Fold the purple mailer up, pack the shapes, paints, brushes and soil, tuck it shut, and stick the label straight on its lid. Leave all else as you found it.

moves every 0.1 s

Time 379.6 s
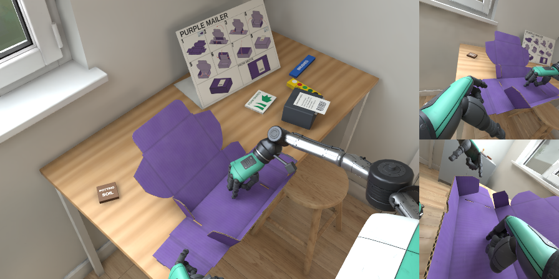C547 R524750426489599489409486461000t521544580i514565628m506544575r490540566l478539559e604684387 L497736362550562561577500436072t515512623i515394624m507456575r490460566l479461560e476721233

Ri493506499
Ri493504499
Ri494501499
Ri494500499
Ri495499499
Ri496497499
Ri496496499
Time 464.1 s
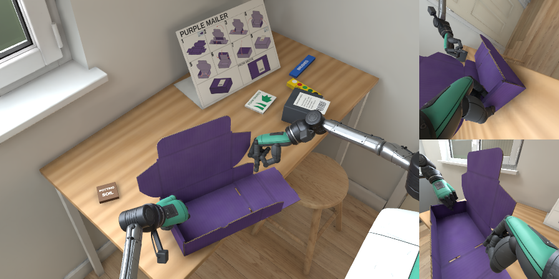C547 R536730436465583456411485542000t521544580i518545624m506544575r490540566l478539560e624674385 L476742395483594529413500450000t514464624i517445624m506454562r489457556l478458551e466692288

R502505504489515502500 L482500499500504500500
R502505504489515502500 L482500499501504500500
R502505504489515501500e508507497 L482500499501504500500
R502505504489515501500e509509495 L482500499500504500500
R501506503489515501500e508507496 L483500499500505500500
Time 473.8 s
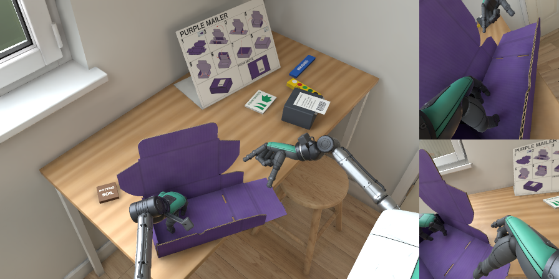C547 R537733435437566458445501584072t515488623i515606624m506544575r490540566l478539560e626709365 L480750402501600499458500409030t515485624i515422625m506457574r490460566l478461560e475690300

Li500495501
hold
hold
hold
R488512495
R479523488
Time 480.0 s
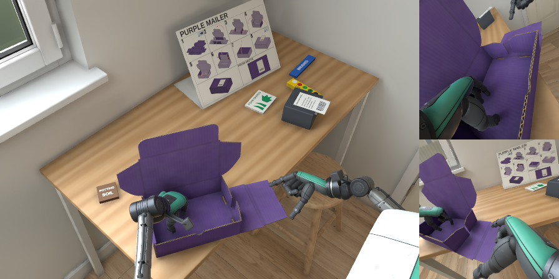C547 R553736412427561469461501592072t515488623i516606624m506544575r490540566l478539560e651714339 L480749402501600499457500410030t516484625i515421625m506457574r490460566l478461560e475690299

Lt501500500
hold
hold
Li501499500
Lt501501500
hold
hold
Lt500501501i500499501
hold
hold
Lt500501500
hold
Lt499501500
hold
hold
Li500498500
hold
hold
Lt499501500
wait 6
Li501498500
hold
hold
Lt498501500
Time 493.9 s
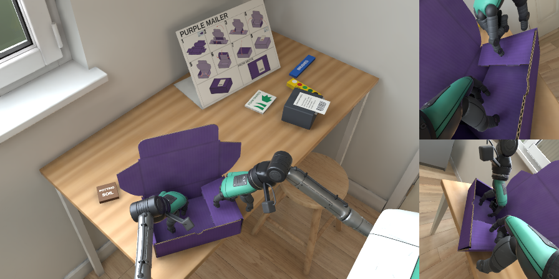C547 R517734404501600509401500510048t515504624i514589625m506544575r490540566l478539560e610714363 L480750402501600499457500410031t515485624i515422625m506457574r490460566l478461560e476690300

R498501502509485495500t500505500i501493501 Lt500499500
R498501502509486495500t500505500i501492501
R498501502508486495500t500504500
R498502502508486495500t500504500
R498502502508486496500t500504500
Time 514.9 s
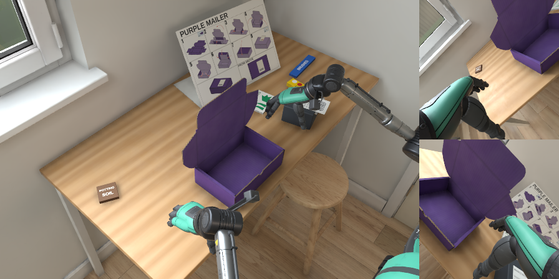C547 R561717474500600500410500545096t515488623i521604625m504606625r488607621l472604602e654705437 L494715374501600500564500423096t515512623i521394624m504394625r488394621l473398603e521671269

B498492506
B496483512
B495474518
B493466524
B492459529
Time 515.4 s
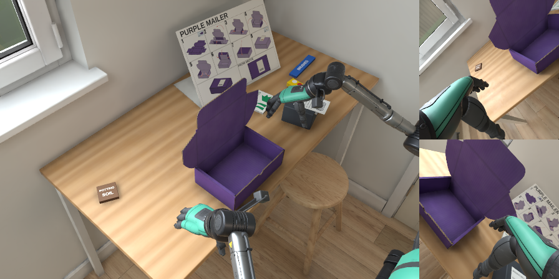C547 R561717475500600500409500541096t515488623i521604625m504606625r488607621l472604602e657705444 L499715372501600500567500426096t515512623i521394624m504394625r488394621l472396602e533671270

B491453534
B490448537
B489444540
B490443541
B490443541
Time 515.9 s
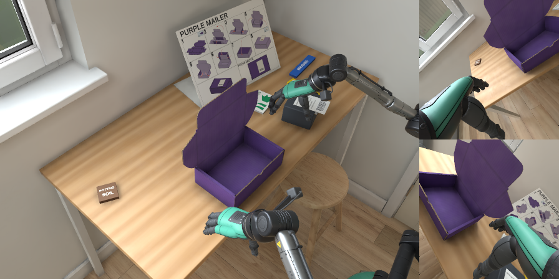C547 R565717481500600500404500527096t515488623i521604625m504606625r488607621l472604602e663705463 L519715371501600500577500436096t515512623i521394624m504394625r488394621l472396602e565671273

B490444539
B490447537
B491452534
B491458531
B493465526
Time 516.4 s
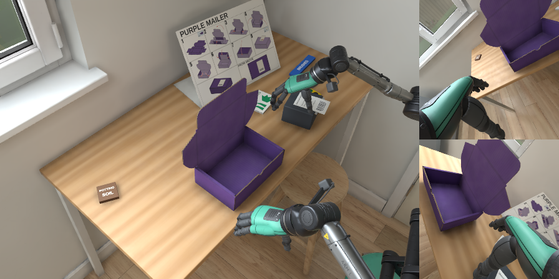C547 R568717488500600500401500514096t515488623i521604625m504606625r488607621l472604602e667705483 L536715372500600500585500447096t515512623i521394624m504394625r488394621l472396602e595671282

B494473519
B496482513
B498491507
hold
hold
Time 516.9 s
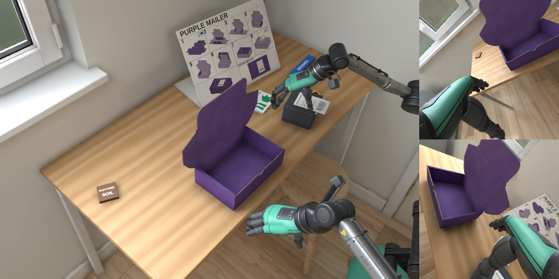C547 R568717490500600500400500510096t515488623i521604625m504606625r488607621l472604602e668705489 L542715373500600500587500451096t515512623i521394624m504394625r488394621l472396602e604671285

hold
hold
hold
R500499500 L500499500
Re498502501 Le499502500
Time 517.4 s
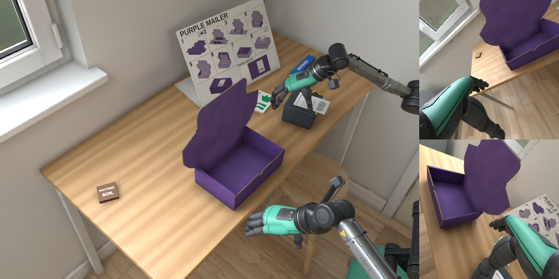C547 R568717490500600500400500510096t515488623i521604625m504606625r488607621l472604602e668705489 L541715373501600500587500451096t515512623i521394624m504394625r488394621l472396602e604671285

R500499499e497505502 L500499500e499505500
R501499500e496509503 L501499500e498508499
Re494510504 Le498509499
R500498500e492512505 Le497511499
Re491513505 L500498500e496513500
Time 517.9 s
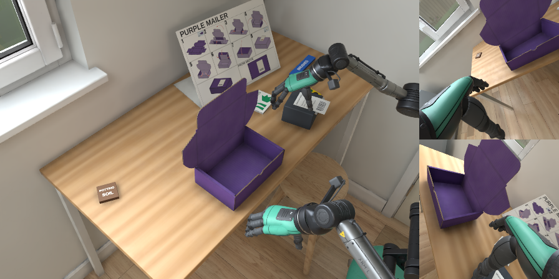C547 R568717490500600500400500510096t515488623i521604625m504606625r488607621l472604602e665709490 L541715372500600500587500451096t515512623i521394624m504394625r488394621l472396602e603675284

Re490515506 Le495515500
Re489516506 Le495517500
Re487517506 L501499500e494518501
Re486517506 Le493519501
Re486517507 Le493520502
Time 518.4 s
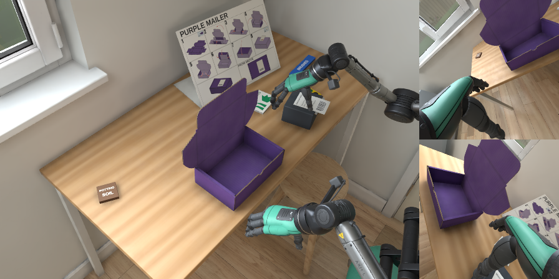C547 R568717490500600500400500510096t515488623i521604625m504606625r488607621l472604602e659718493 L541715372500600501587500451096t515512623i521394624m504394625r488394621l472396602e600684285

Re485517507 Le492520503
Re484517506 Le491521503
Re484517506 L500500500e490522504
Re483516506 Le490522504
R501500500e484515506 L501500500e489521505
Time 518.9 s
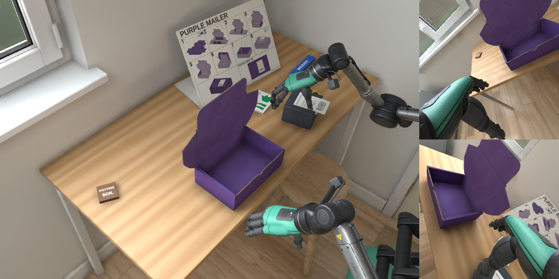C547 R568716490500600500400500510096t515488623i521604625m504606625r488607621l472604602e651727497 L541715372500600501587500451096t515512623i521394624m504394625r488394621l472396602e596696286

Re486513505 Le490519505
R500499500e488510504 Le491516505
R500500499e490508503 L500500500e492513504
Re493507502 Le494511504
R500501500 L500501500
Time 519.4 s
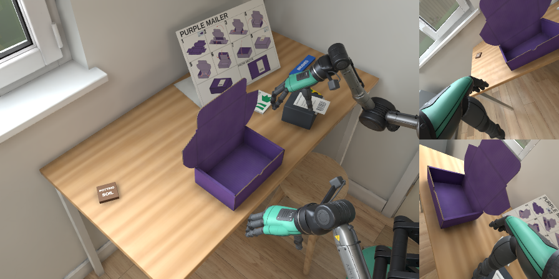C547 R568717489500600500400500510096t515488623i521604625m504606625r488607621l472604602e645732499 L541715372501600501587500451096t515512623i521394624m504394625r488394621l472396602e591704288

hold
hold
hold
hold
hold
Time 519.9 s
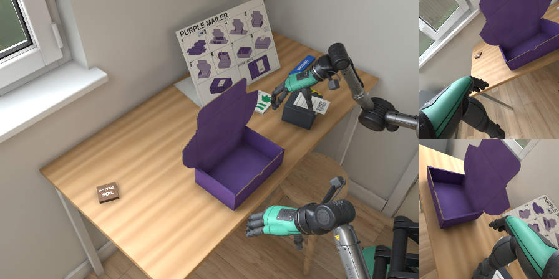C547 R568717489500600500400500510096t515488623i521604625m504606625r488607621l472604602e645732499 L541715372501600501587500451096t515512623i521394624m504394625r488394621l472396602e591704289

R499501504500501500500
R490504520500506500500e504493510
R479508539500512501500e504489512
R474510549500515501500e500489507
R474508551500515501500
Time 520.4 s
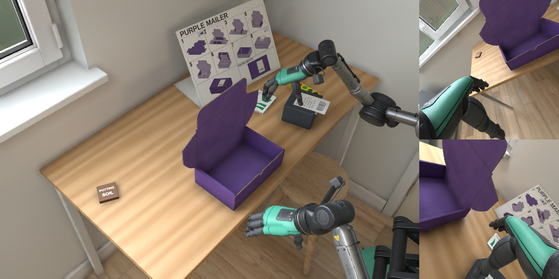C547 R561720503500600500403500524096t515488623i521604625m504606625r488607621l472604602e645729502 L541715372501600501587500451096t515512623i521394624m504394625r488394621l472396602e591705289

R474509550501515501500
R474510549501515502500
R475513546501514502500
R478516541501512501500
R485525529501509501500e493502494
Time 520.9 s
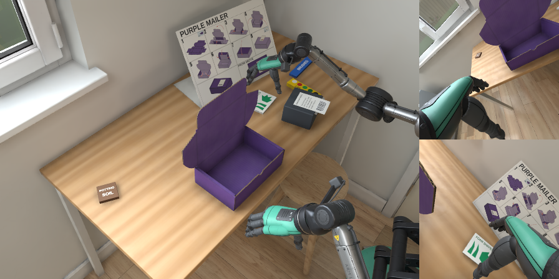C547 R548726528500600500412500547096t515488623i521604625m504606625r488607621l472604602e640722501 L541715372501600501587500451096t515512623i521394624m504394625r488394621l472396602e591705289

R491533517501506501500
R496541508
R498542502
R500528500
hold
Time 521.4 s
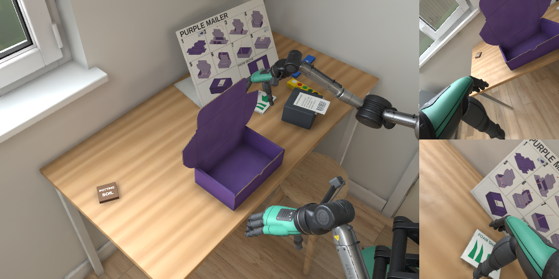C547 R545744532499600501414499551096t515488623i521604625m504606625r488607621l472604602e642730499 L541715372501600501587500451096t515512623i521394624m504394625r488394621l472396602e591705289

hold
hold
hold
R502502501
R503503502500501500500
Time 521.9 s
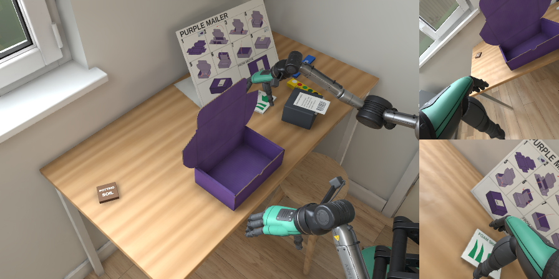C547 R546745533499600501414499552096t515488623i521604625m504606625r488607621l472604602e642730499 L541715372501600501587500451096t515512623i521394624m504394625r488394621l472396602e591705289

R504503503500502500500
R504503503
R505503503500501500500
R504503502500501500500
R504503502500502500500
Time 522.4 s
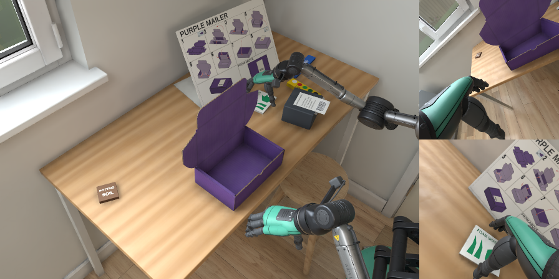C547 R548746534499600501416498554096t515488623i521604625m504606625r488607621l472604602e644731500 L541715372501600501587500451096t515512623i521394624m504394625r488394621l472396602e591705289

R502504501
R501504501500500500500
R500505500
R500505500
R500505500
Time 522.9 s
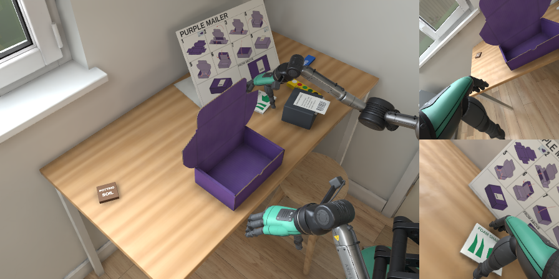C547 R548749535499600501416498554096t515488623i521604625m504606625r488607621l472604602e645733500 L541715372501600501587500451096t515512623i521394624m504394625r488394621l472396602e591705289

R500504500
R500504500
R500505500
R501505500
R500499500
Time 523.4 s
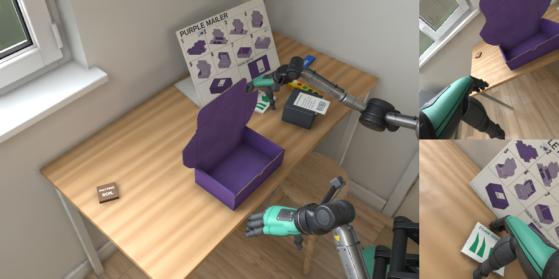C547 R548751535498600501416498554096t515488623i521604625m504607625r488607621l472604602e645733499 L541715372501600501587500451096t515512623i521394624m504394625r488394621l472396602e591705289

R500499500
hold
hold
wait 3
R500499499t500502501i500497501m500496501r500497500l500498501
Rt500504501i500495500m500494500r500494500l500497502
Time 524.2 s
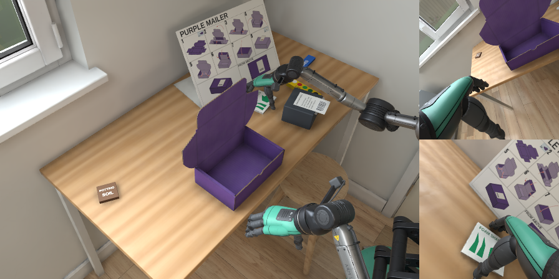C547 R548750534499600501416498554096t515489623i521602625m504605625r488605621l472603603e645733499 L541715372501600501587500451096t515512623i521394624m504394625r488394621l472396602e591705289

R500499500t500505501
Rt500507501m500495500r500494500
Rm500494501r500494500l500497502
Rm500494500r500494500l500497502
Ri500508498m500495500r500494500l500497502
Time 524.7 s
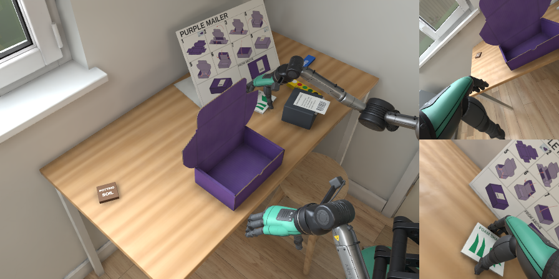C547 R548750534499600501416498554085t515496625i521596627m504595625r488595621l472599605e645733499 L541715372501600501587500451096t515512623i521394624m504394625r488394621l472396602e591705289

Rm500496500r500494500l500497502
Rt500502499m500495500r500494500l500496502
Rt500504500m500495500r500494500
Rt500505500m500495500r500494500l500495502
Rt500501500m500495500r500499500
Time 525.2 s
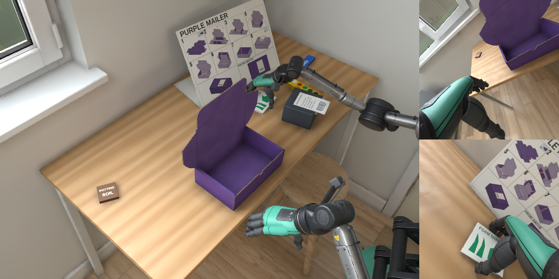C547 R548750535499600501416498554084t515498624i521603625m504590625r488588621l472593608e645733499 L541715372501600501587500451096t515512623i521394624m504394625r488394621l472396602e591705289

Rt500504501i500499501m500499500r500504500l500499500
Rt500512502i500495502m500498500
Rt500519501i500492502m500497499l500502499
Rt500519501i500493502m500495500r500500501
Rt500515500i500495501m500492499r500499500
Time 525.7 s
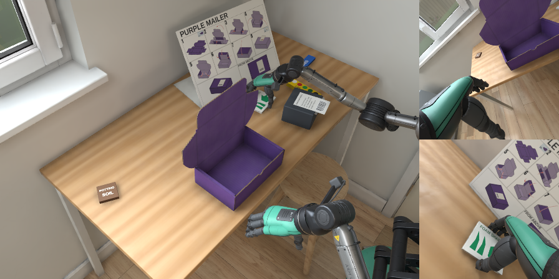C547 R548750534499600501416499554077t516503625i521596627m503593625r488592621l472593608e645733499 L541715372501600501587500451096t515512623i521394624m504394625r488394621l472396602e591705289

Rt499513500m501489499r500496500
Rt499513500r500497500
Rt499514500i500498500m501488499r500496500l500499501
Rt499515500
R500498500
R500485500
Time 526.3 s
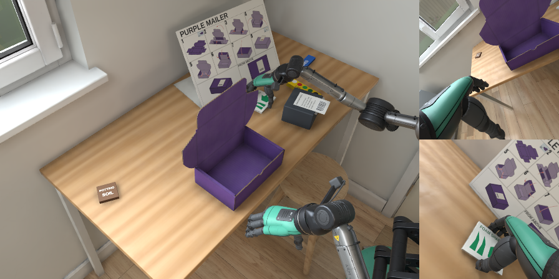C547 R548750535499600501416499554075t516503625i521594627m504591625r488590621l472592608e645733499 L541715372501600501587500451096t515512623i521394624m504394625r488394621l472396602e591705289

R500470499
R501457499
R501454498
R502457491t498515500r500499500
R504464481500501500500
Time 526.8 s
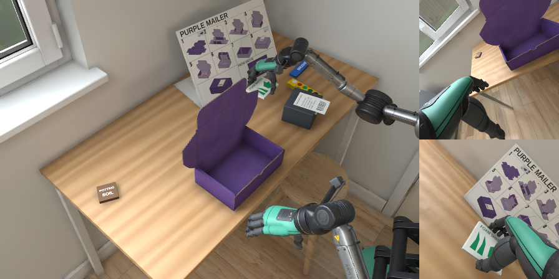C547 R548732534498600501416498554075t516503625i521594627m504592625r488590621l472592608e640724500 L541715372501600501587500451096t515512623i521394624m504394625r488394621l472396602e591705289

R507477467500502500500
R509488455500502500500
R510496448500502500500
R510498445
R510499444499502499500
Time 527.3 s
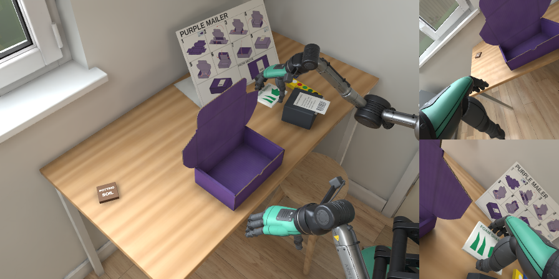C547 R553723510498600502418497557075t516503625i521594627m504592625r488590621l472592608e640729498 L541715372501600501587500451096t515512623i521394624m504394625r488394621l472396602e591705289

R511499445499502499500
R511499445500502499500
R509499445500502499500e489505487
R501500447499502500500e487497489
R493500450499502500500e486486494
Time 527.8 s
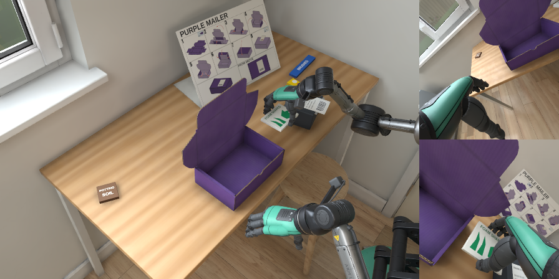C547 R557722484498600502420497560075t516503625i521594627m504592625r488590621l472592608e635732491 L541715372501600501587500451096t515512623i521394624m504394625r488394621l472396602e591705289

R481500455500502499500e480481489
R471501460500502499500t497514500r500498500e474484478
R462502462499502500500e472482475
R458502463499502501500e474472478
R457502465500502501500e476465480
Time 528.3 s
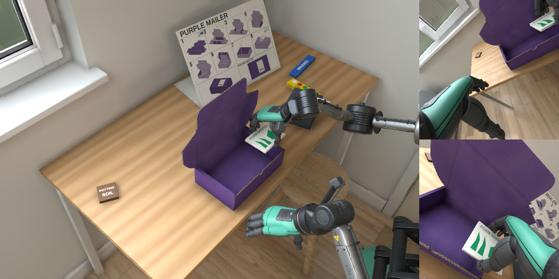C547 R543723461499600501423498563075t514503625i521594627m504592625r488590621l472592608e622721482 L541715372501600501587500451096t515512623i521394624m504394625r488394621l472396602e591705289

R459502467500502501500e479463478
R465510472e484474477
R472519479499501501500e489489478
R482532488
R490540496
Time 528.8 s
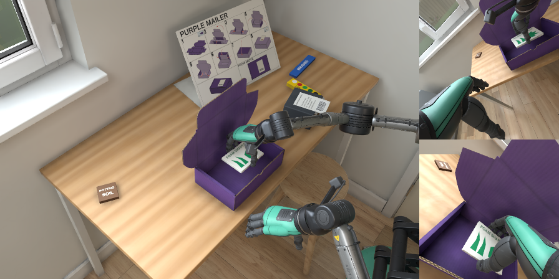C547 R525731446499600502425498566075t514503625i521594627m504592625r487590621l472592608e614711470 L541715372501600501587500451096t515512623i521394624m504394625r488394621l472396602e591705289

R495540501500500501500t500515500
R498535501
R500527500
R500520500
R501510501
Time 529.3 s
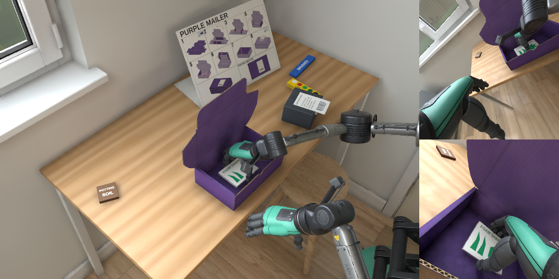C547 R523747447499600502425498566075t515503625i521594627m504592625r487590621l472592608e616720470 L541715372501600501587500451096t515512623i521394624m504394625r488394621l472396602e591705289

hold
R500501500
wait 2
Rt499511500m500492500r500499500
Rt500504500i500499500m500497500
Rt500499500i500501500m500501500r500501500
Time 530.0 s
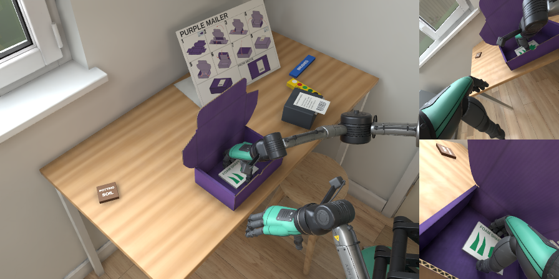C547 R523749447499600501425498566076t515502625i521594627m504592625r487590621l472592608e616720470 L541715372501600501587500451096t515512623i521394624m504394625r488394621l472396602e591705289

Rt500499500i500502500m500501500r500501500l500501499
Rt500498500i500502500m500502500r500502500l500502499
Rt500498500i500502500m500502500r500503500l500504499
Rt500492500i500504499m500507500r500508500l500504498
Rt500490499i500506498m500508500r500509500l500508496
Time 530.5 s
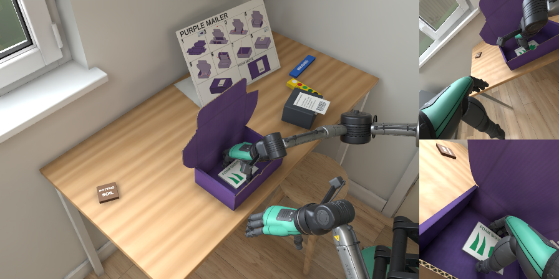C547 R523749447499600501425498566087t515496625i521598627m503598625r487597621l472595607e616720470 L541715372501600501587500451096t515512623i521394624m504394625r488394621l472396602e591705289

Rt500490499m501506500r500507500l500507497
Rt500493498r500504500
R501496500i500504499
R502480499t500499500
R503462498t500503501e495481501
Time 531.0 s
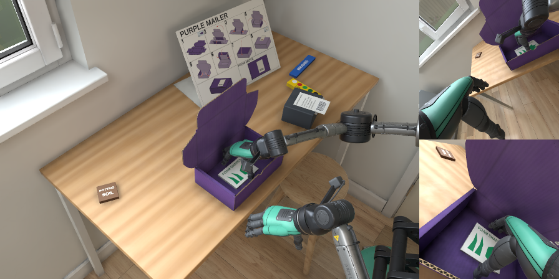C547 R524744446498600501425498566096t515488623i521601626m504602625r487602621l472602604e616719470 L541715372501600501587500451096t515512623i521394624m504394625r488394621l472396602e591705289

R504452497e494475500
R507450499500499500500t500502501m500497500r500496500e496476501
R513458505500496500500t500506501i500494500m500492500r500491500l500496502e502482513
R521469514500492500500t500511500i500491500m500488500r500487500l500493503e511485530
R530483525500487500500t500512500i500490499m500488500r500494500l500493503e523491548
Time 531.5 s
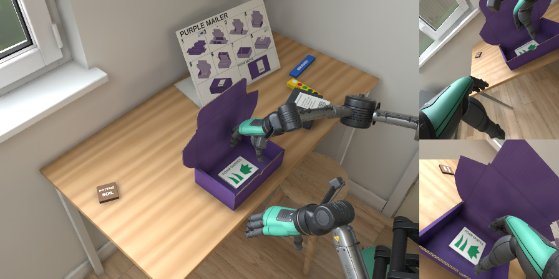C547 R529724448498600502421497561084t515496625i521595626m504595625r487594621l472598605e616708476 L541715372501600501587500451096t515512623i521394624m504394625r488394621l472396602e591705289

R538492532500483500500i500492499m500495500r500494500l500495502e534500555
R542500536500482499500i500496500m500497500l501494503e540510552
R542501537500481499500t500503500i500498500e544513546
R542501537500481499500t500506501i500497501m500497500e548512542
R541501538499481499500t500502500i500499500m500499500
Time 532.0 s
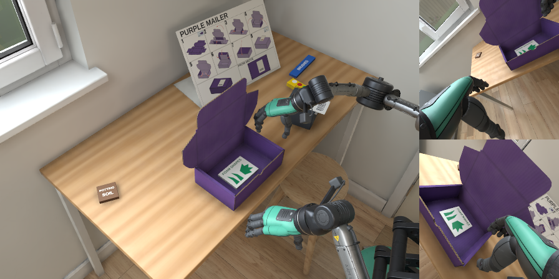C547 R552722468497600501405497530065t515507625i521587626m504587625r487588621l473590609e638712502 L541715372501600501587500451096t515512623i521394624m504394625r488394621l472396602e591705289

R537501541499481499500t500504500i500498500m500499500
R533501544500481499500t500499500i500501500m500501500
R528502547500481499500t500499500
R525502549500481499500
R523502551500481499500
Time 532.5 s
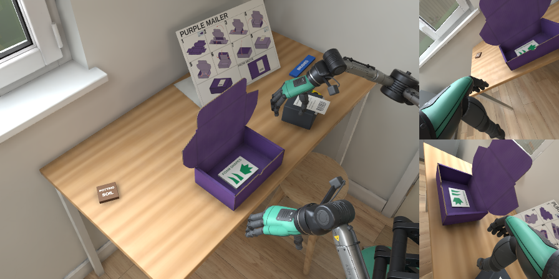C547 R566723490497600500400497499066t515507625i521587626m504587625r487588621l473589609e663714515 L541715372501600501587500451096t515512623i521394624m504394625r488394621l472396602e591705289

R523501551500481499500
R523501551500481499500e527493506
R523502551500481500500
R522502551500481500500
R522502550500481500500
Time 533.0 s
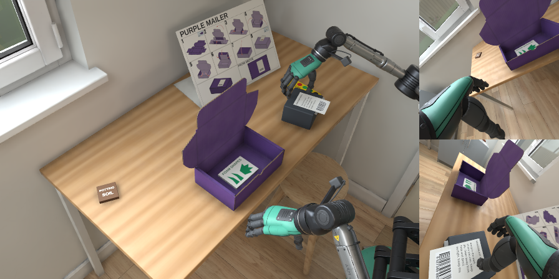C547 R580724520498600499408497461066t515507625i521588626m504587625r487588621l473589609e676712518 L541715372501600501587500451096t515512623i521394624m504394625r488394621l472396602e591705289

R522501550500481500500
R522501550500481499500
R521503548501482499500
R519508543501484499500
R515517532501488499500
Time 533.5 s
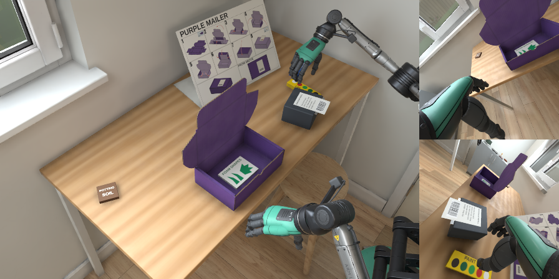C547 R590727545498600497424497435066t515506625i521588626m504587625r487588621l473589609e669709517 L541715372501600501587500451096t515512623i521394624m504394625r488394621l472396602e591705289

R510526521501492499500
R505535511501496500500
R502538504501498500500
R500526500
R500509500
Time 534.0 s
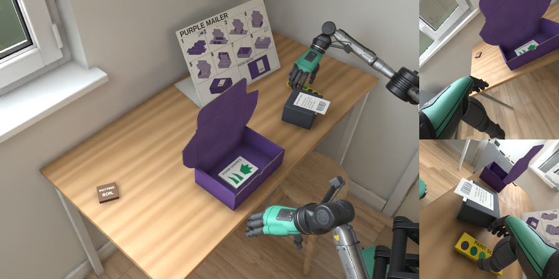C547 R592742549498600498429497430066t515506625i521588626m504587625r487588621l473589609e668713516 L541715372501600501587500451096t515512623i521394624m504394625r488394621l472396602e591705289

hold
hold
hold
R502501500
R504502500
R505502500
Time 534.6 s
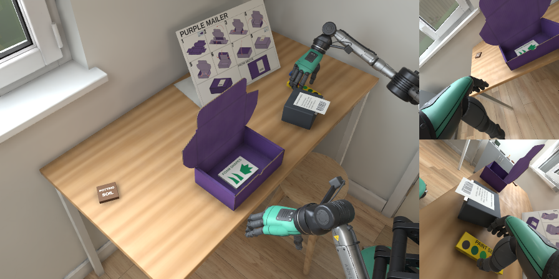C547 R593742549498600498428498430066t515506625i521588626m504587625r487588621l473589609e670714516 L541715372501600501587500451096t515512623i521394624m504394625r488394621l472396602e591705289

R505502500
R505503500
R506503500e508498501
R506502501500501500500
R506502501
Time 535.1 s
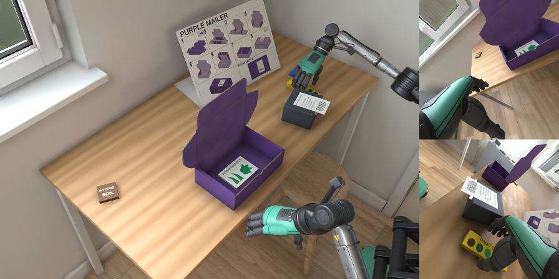C547 R596744549498600499428498431066t515506625i521588626m504587625r487588621l473589609e673713517 L541715372501600501587500451096t515512623i521394624m504394625r488394621l472396602e591705289

R505503500
R503504500
R501505500
R500505500
R500505500
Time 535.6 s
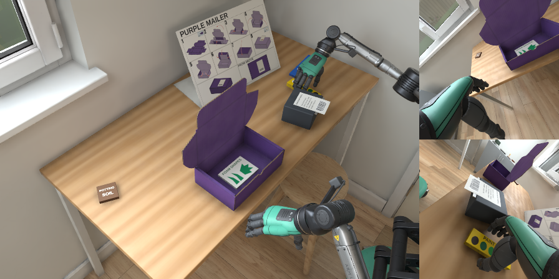C547 R597746549498600499428498431066t515506625i521588626m504587625r487588621l473589609e675714517 L541715372501600501587500451096t515512623i521394624m504394625r488394621l472396602e591705289

R500506500
R500506500
R500505500
R500505500
R500505500
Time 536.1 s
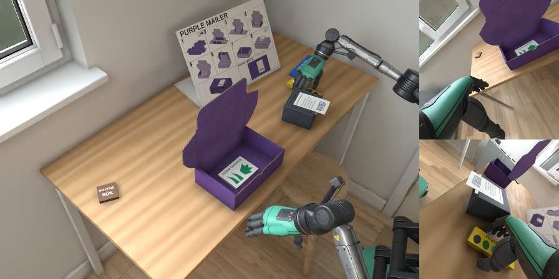C547 R597749549498600498428498431066t515506625i521588626m504587625r487588621l473589609e675715517 L541715372501600501587500451096t515512623i521394624m504394625r488394621l472396602e591705289

R500506500
R500500500
hold
hold
hold
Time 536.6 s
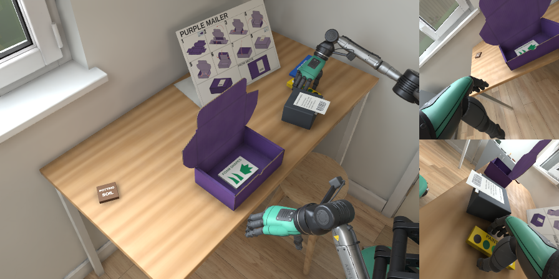C547 R597750549498600499428498431066t515506625i521588626m504587625r487588621l473589609e675716517 L541715372501600501587500451096t515512623i521394624m504394625r488394621l472396602e591705289

hold
hold
R501497500
R501495500t500502500i500499500m500497500r500497500l500498500
Rt500504500i500497500m500495500r500495500l500496500
Rt500504500r500495500l500496500
